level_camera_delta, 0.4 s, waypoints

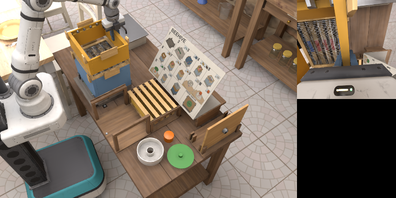R -183 961 1165, 0 100 0, 84 0 55, 18. Base. Camera 1288, 0 79 61, 100 0 0

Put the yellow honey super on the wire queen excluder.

R499528499498500503491 B500500500
